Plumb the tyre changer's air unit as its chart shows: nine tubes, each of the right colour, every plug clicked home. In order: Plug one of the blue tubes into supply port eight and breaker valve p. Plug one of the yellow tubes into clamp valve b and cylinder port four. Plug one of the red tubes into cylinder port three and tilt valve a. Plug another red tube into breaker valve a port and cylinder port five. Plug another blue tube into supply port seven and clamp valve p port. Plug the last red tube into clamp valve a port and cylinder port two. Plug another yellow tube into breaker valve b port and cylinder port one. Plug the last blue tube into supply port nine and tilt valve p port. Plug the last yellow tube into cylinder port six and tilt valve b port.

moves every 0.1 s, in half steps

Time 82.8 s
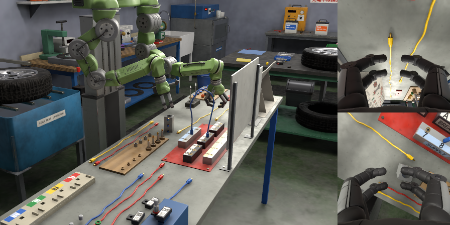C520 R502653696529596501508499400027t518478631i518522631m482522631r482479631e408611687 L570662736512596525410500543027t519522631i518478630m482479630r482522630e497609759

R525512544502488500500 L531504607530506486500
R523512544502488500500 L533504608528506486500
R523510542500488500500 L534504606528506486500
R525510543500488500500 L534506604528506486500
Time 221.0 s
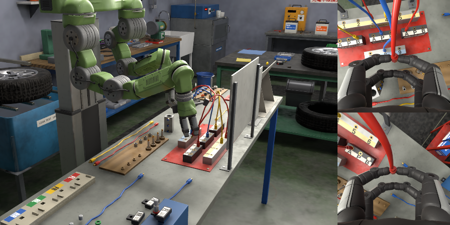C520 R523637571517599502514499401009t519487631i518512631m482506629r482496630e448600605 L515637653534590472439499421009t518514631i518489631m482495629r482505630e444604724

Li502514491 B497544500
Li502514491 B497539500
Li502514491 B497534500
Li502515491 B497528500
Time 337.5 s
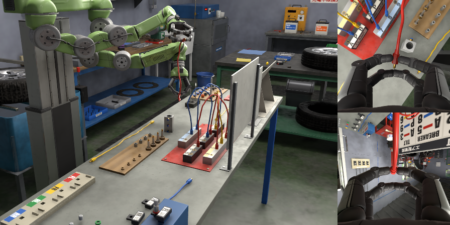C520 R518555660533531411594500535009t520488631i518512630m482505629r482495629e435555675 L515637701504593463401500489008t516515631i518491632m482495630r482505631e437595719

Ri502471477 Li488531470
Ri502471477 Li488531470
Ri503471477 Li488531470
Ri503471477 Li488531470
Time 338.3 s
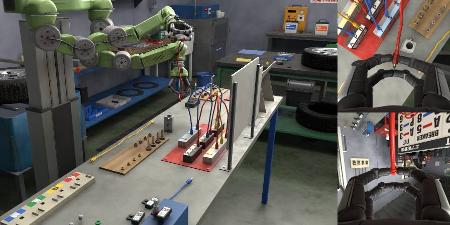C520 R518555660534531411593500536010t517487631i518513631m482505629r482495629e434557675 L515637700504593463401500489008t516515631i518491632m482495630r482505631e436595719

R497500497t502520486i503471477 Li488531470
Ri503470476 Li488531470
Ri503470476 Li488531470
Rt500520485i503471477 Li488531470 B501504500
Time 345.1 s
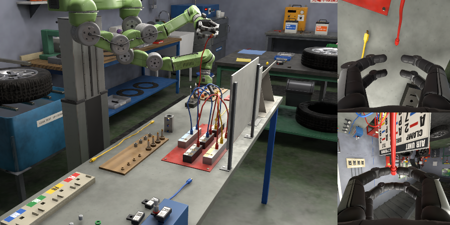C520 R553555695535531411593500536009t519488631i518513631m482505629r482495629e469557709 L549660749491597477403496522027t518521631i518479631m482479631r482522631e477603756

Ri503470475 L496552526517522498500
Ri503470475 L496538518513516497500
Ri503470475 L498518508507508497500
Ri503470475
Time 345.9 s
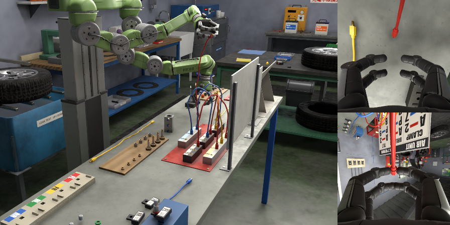C520 R553555695534531411593500536009t519488631i518513631m482505629r482495629e469557709 L549667753490599486405495532027t518521631i518479631m482479631r482522631e478607755

Ri503470475 L498504498494504499500
Ri503470475 L499514494489510495500
Ri503470475 L499526487481514494500
Ri503470475 L495538478477518493500
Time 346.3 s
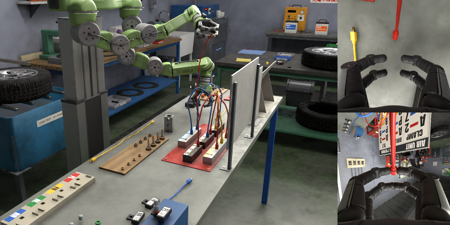C520 R553555695534531411593500536009t519488631i518513631m482505629r482495629e469557709 L550670751491597479407500537027t518521631i518479631m482479631r482522631e478609756

Ri503470475 L481542457485514495500
Ri503470475 L470540442
Ri503470475 L471524448498500500500
Ri503470475 L481508467
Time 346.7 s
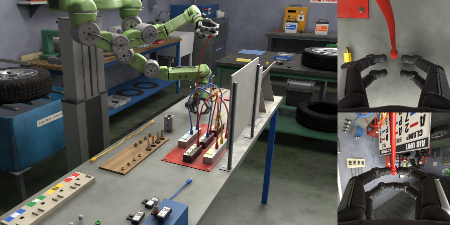C520 R553555695534531411593500536009t519488631i518513631m482505629r482495629e469557709 L545679740492596473410505543027t518521631i518478631m482479631r482522631e473613754

Ri504470475 L491498486
Ri504470475
Ri504470475
Ri504470475
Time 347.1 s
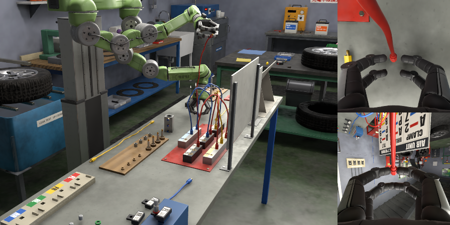C520 R553555695534531411593500536009t519488631i518513631m482505629r482495629e469557709 L544679739492596472410505543027t518521631i518478631m482479631r482522631e472613754

Ri504470475
Ri504470475
Ri504470475
Ri504470474
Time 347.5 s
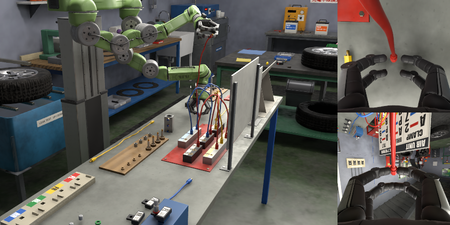C520 R553555695534531411593500536009t519488631i518513631m482505629r482495629e469557709 L544679739492596472410505543027t518521631i518478631m482479631r482522631e472613754

Ri504470474
Ri504470474
Ri504470474 L499500496
Ri504470474
Ri504470474 L499500496
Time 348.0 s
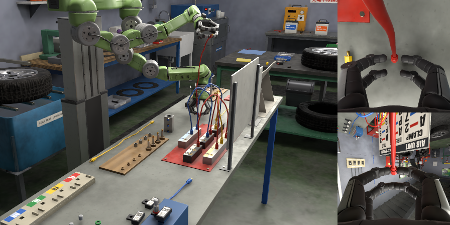C520 R553555695534531411593500536009t519488631i518513631m482505629r482495629e469557709 L545679739492596472410505543027t518521631i518478631m482479631r482522631e472613753

Ri504470474
Ri504470474
Ri504470474
Ri504470474 Lt500495500i500504500m500504500r500496500
Ri504470474 Lt500494500i500505500m500505500r500495500
Ri504470474 Lt500494500i500505500m500505500r500495500
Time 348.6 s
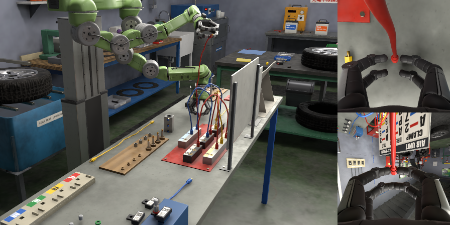C520 R553555695534531411593500536009t519488631i518513631m482505629r482495629e469557709 L545679739492596472410505543021t518518631i518481631m482481631r482519631e472613753

Ri504470474 Li500505500m500505500r500495500
Ri504470474 Lt500498500i500505500m500505500r500495500
Ri504470474 Lt500498500i500505500m500505500r500495500
Ri504470474 Lt500497500i500505500m500505500r500495500
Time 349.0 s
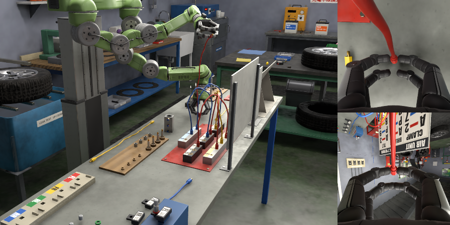C520 R553555695534531411593500536009t519488631i518513631m482505629r482495629e469557709 L545679739492596472410505543013t518515631i518486631m482487631r482514631e472613753

Ri504470474 Lt500502499i500500499m500506499r500495500
Ri504470474 Lm500506500r500495500
Ri504470474 Lm500505500r500495500
Ri504470474 Lm500505500r500495500
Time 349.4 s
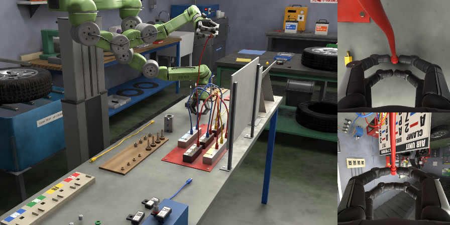C520 R553555695534531411593500536009t519488631i518513631m482505629r482495629e469557709 L545679739492596472410505543014t518516630i518486630m482493631r482508631e472613753

Ri504470474 Lt500493497i500508496m500507495r500493495
Ri504470474 Lt500485493i500519489m500517487r500483487
Ri504470474 Lt500498500i500501500m500502499r500498499
Ri504470474 Lt500493497i500511495m500513493r500487493
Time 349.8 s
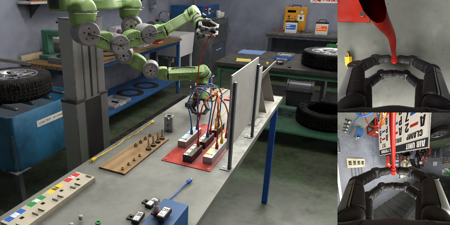C520 R553555695534531411593500536009t519488631i518513631m482505629r482495629e469557709 L545679739492596472410505543009t518513630i518488629m482495630r482506630e472613753

Ri504470474 Lt500486491i500521486m500522484r500478484
Rt499519485i504470474 Lt500481486i500527479m500528476r500472476
Ri504470474
Ri504470474 Lt500480486i500528479m500528476r500472476
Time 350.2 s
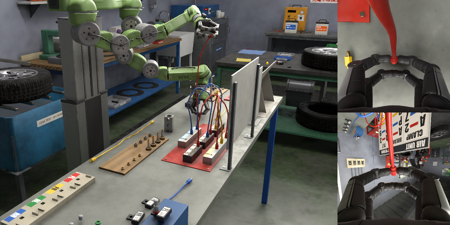C520 R553555695534531411593500536009t517488631i518513631m482505629r482495629e469557709 L545679739492596472410505543009t518513630i518488630m482496630r482505630e472613753

Rt502519487i504470474 Lt501481487m500528477r500472478
Ri504470474 Lt501484490i500523485m500524482r500477483
Ri504470474 Lt501488493i500519489m500519487r500481488
Rt501520485i504471474 Lt500491495i500514492m500515490r500485491
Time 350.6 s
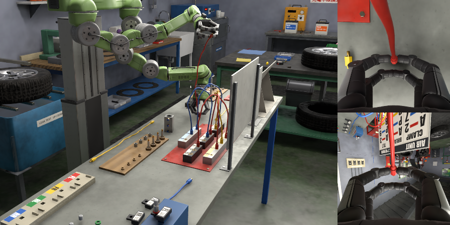C520 R553555695534531411593500536009t518488632i518512631m482505629r482495629e469557709 L545679739492596472410505543009t519512630i518488630m482496631r482505630e472613753

Ri504471474
Ri504471474 Li500515491r500485490
R495506497504502501500i504471474 L501490504502502498500t499490494i500516491m500517489r500484489
R493524494510506502500t499520484i504471474 L510474512507506497500i500517490m500517488
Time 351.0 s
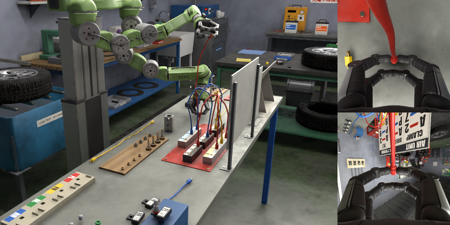C520 R553555695534531411593500536009t519488632i518512631m482505629r482495629e469557709 L545679739492596472410505543009t519513630i518488630m482495631r482505630e472613753

R492544492517510506500i504471474 L519454523510514494500t500489493m500518488r500483488
R490566490525514508500i504471475 L527434535514520493500i500518489m500518487r500482488
R490580488531518509500t502520486i504471475 L534420542516522491500t500488493m500519487r500482487
R489586487533520509500i504471475 L537416543517524489500t500486491i500521487m500521484r500479485
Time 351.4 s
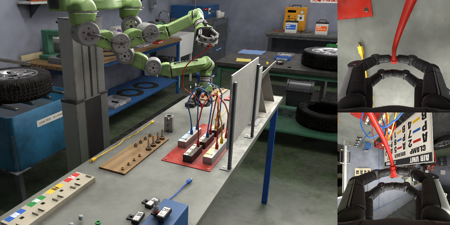C520 R552569694523547415596499526009t516487631i518512631m482505629r482495629e472555707 L551666746494598483416505555009t519512630i518488630m482495631r482505630e477608754

R487584487533520507500i503471475 L537416543517524489500t500485490i500523484m500524481r500477482
R486586489536520506500t500520485i503471475 L536418543517524489500t500483488i500526481m500526478r500474479
R486586491536520504500t499520484i503471475 L534418542517524487500
R485584493534520504500i504471475 L534416540517524487500t500482487m500527477r500474478
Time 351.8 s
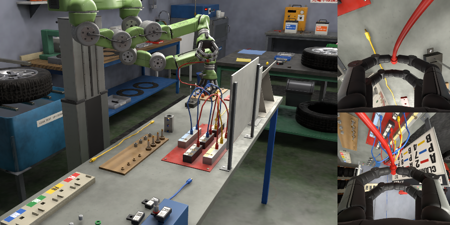C520 R550586692510565425599500513008t519488632i518512631m482505629r482495629e475553702 L558651755500600493427504568009t518512630i518488630m482495631r482505630e483602755

R485584495534520502500i504471475 L534414540516522485500i500527480
R487582501535520500500i503471475 L534414538516522483500t500481486i500528479m500528475r500472476
R488582508533522499500i503471475 L531414534517522481500
R488578516533522499500i503471475 L529410527517520479500
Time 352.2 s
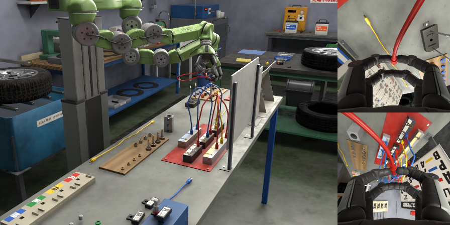C520 R548608693498583445600499496009t517488632i518512631m482505629r482495629e477555697 L568631765513599505441503581008t518512630i518488630m482496631r482505630e487597756

R487576524533522497500i503471475 L526408520517518477500
R487574530532524495500i503471475 L524408512518516475500
R490570535530526494500i503471475 L521410505516514473500
R490568543528526492500i503471475 L516414500517514471500
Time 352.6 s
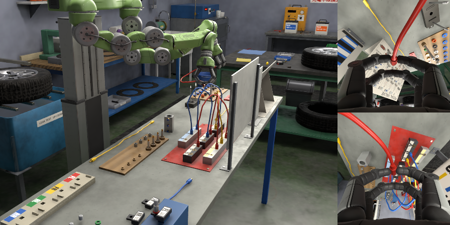C520 R546624700492594466598500478009t517488632i518512631m482505629r482495629e478560694 L574612768532594515452502588008t517512630i518488630m482496631r482505630e489594755

R491566549528526492500i503471475 L513416495517512471500
R492566554529526490500i503471475 L512418490515510469500
R494562556527526488500i503471475 L511418486515508469500
R493564558525526487500i503471475 L509420486515508469500
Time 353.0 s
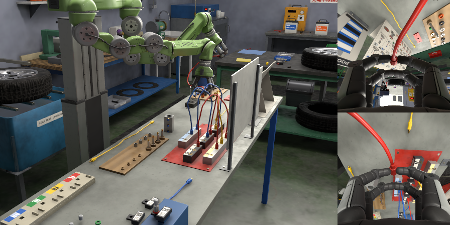C520 R545639712494599486591500459009t517488632i518512631m482505629r482495629e477567693 L578594767553582522460501592008t517512630i518488630m482496631r482505630e488595753

R493564558526528485500i503471475 L509418486513508468500
R493564558526528485500i502471475 L509420486513508468500
R495566558524526483500i502471475 L507420485513508468500
R495568560522526482500i502471475 L507420485514508466500
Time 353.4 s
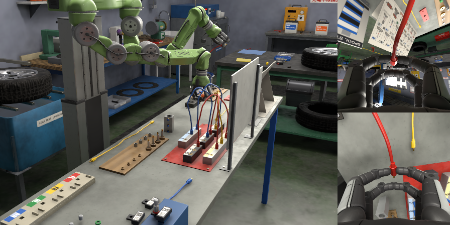C520 R545653725503600504581500442004t517490631i518510630m482505629r482495629e472579694 L581576764571565525466501594008t517512630i518488630m482496631r482505630e489596750

R495574560523526481500t502519485i500473478m500473478r500528477 L507420485512508466500
R495580558521526480500t501514491i500478484 L507420485510508465500
R495580548517522481500 L507430487509506469500
R497566532511514486500m500472477 L504444491508504475500
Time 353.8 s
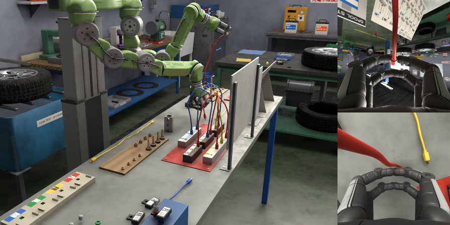C520 R545670738517597516569500427000t518495627i518505627m482505630r482495630e466591695 L584560761586545525471501596008t517512630i518488630m482496631r482505630e490598749

R497546516506508493500t500515490i500477482r500529476 L502462492505504485500
R499520504t500515489m500471476 L499482496
Rr500529475e489542495 Le539524499
Ri500476481r500529475 L496498499500500498500i499528478
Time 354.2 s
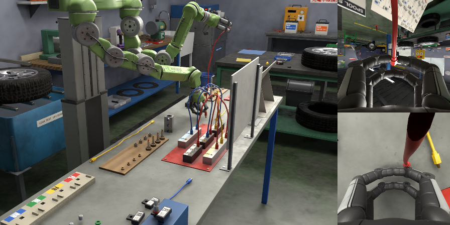C520 R546676740520596518566500425000t518495628i518505628m482505630r482496631e465596696 L585555761589538525473500596008t517512630i518488630m482496631r482505630e491598748

R494498499500498498500t500514490i500478483m500473477r500526477
Rt501510493i500483488m500478483r500521483
Rt501506496i500489492m500484488r500515488
R497496497t500501498i500495496m500490493r500509492 Li499528478
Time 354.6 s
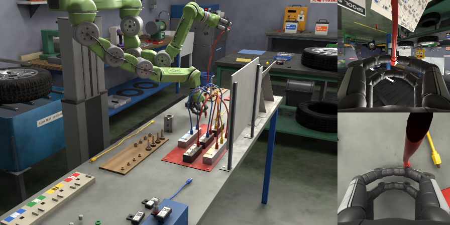C520 R545676740521596518567500426000t519495628i518505628m482505630r482495631e464599695 L585555761589538525473500596008t517512630i518488630m482496631r482505630e491598748

Rt500499499i500499498m500494495r500505495 Li499528478
Rt500495500i500504500m500500497r500500497 Li499528478
R496498499t500489502i500513502m500511500r500489500 Li499528478
Rt500484503i500519503m500519501r500481501 Li499528478
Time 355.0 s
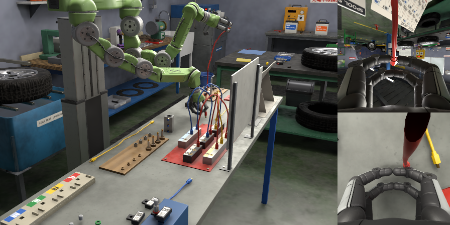C520 R545676740521596518567500426004t519489629i518508628m482507628r482492629e464599695 L585555761589538525473500596008t517512630i518488630m482496631r482505630e491598748

Rm500519502r500482502 Li498528478
Rm500512501 Li498528478
Rt500498500i500503501m500504501r500496501 Li498528478
Rt500500499r500500499 Li498528478
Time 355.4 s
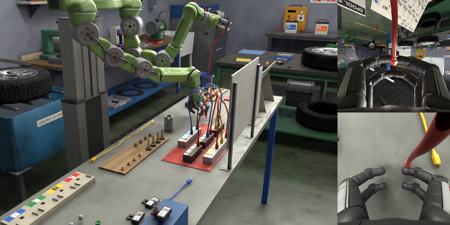C520 R545676740521596518567500426031t518476631i518523630m482524630r482475631e464599695 L585555761589538525473500596008t517512630i518488630m482496631r482505630e491598748

R495498497t500501499i500499501m500499500r500501500 Li498528478
R485496486r500502500 Li498528478
R469494475t500501500i500499501m500499500 Li498528478
R452482459i500499500m500499500 Li498528478
